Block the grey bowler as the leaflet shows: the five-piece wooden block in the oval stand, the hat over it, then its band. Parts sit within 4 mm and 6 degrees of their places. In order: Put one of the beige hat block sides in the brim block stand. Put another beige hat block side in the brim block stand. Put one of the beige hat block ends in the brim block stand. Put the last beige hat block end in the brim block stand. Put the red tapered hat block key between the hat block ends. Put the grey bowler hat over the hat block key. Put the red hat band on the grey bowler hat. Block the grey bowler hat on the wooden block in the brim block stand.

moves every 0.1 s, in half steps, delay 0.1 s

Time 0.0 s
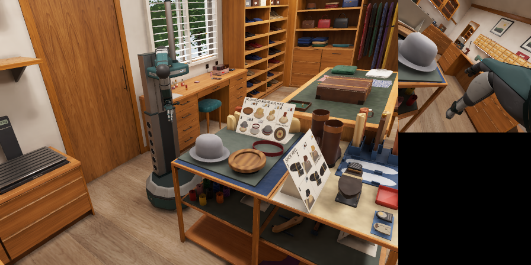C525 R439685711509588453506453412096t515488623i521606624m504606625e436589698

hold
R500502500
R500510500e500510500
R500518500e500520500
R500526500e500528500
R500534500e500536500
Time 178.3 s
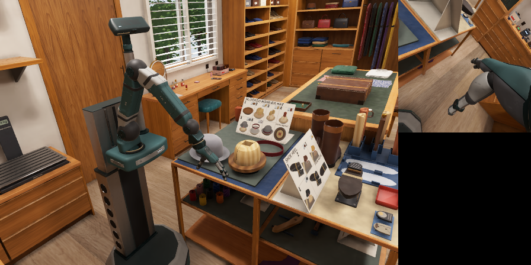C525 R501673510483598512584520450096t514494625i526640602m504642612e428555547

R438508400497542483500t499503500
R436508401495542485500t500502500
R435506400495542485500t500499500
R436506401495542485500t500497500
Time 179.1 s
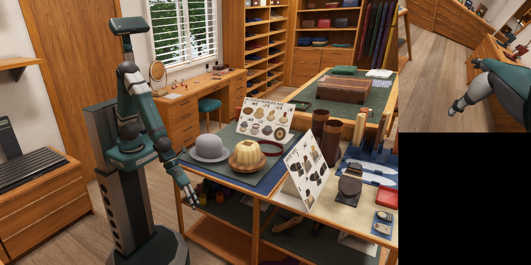C525 R478676472514599509542502409096t512493624i526640602m504642612e421556537

R484502476497508497500t500501500
Rt500499500
Rt501498500
R499500499500500500500t500498500
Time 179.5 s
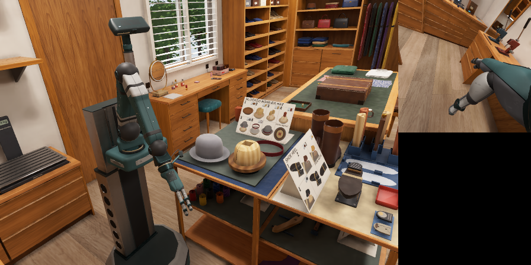C525 R474676467517598506535500406096t512495625i526640602m504642612e420556535

Rt499500500
Rt500501500 B498500503
Rt500502500 B495500509
Rt500501500 B492500517
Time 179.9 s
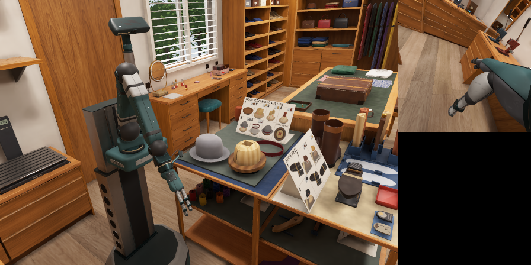C525 R474676467517598506535500406096t512494625i526640602m504642612e420556535

Rt500499500 B489500523
R501500501 B485500530
B482499536
Rt500501500 B479499542
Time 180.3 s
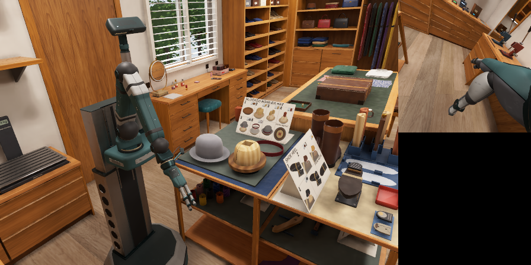C525 R477676475517598508541500409096t512494625i526640602m504642612e419556540

Rt500502500 B476499546
B473499552
R499498501t500499500 B470498558
B467498564
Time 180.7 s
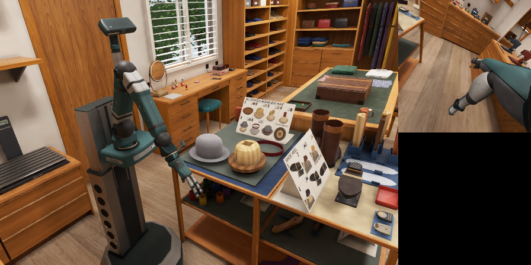C525 R481676494516598510553500415096t513495625i526640602m504642612e414556549

B465498566
R500500500t500501500 B463498570
B462497575
B461497579
